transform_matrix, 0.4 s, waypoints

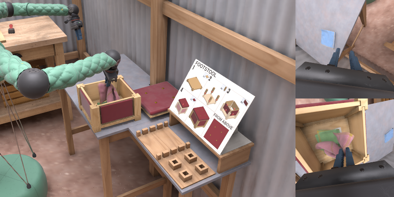R 640 -444 201, 1 41 -91, 4 91 41, 8. L 754 341 170, 0 -43 -90, -17 89 -42, 30. Base. Camera 43 -1941 1103, 42 74 -53, 87 -49 1
right matrix: -0.999 0.042 0.005 0.640 0.040 0.911 0.410 -0.444 0.013 0.410 -0.912 0.201; gripper: 0.008
left matrix: -0.986 -0.166 -0.001 0.754 -0.150 0.892 -0.427 0.341 0.071 -0.421 -0.904 0.170; gripper: 0.030
base: 0.000 0.000 0.000

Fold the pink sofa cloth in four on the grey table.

right matrix: -0.999 0.042 0.004 0.641 0.037 0.841 0.540 -0.432 0.020 0.540 -0.842 0.198; gripper: 0.005
left matrix: -0.986 -0.166 -0.001 0.754 -0.150 0.891 -0.429 0.341 0.072 -0.423 -0.903 0.170
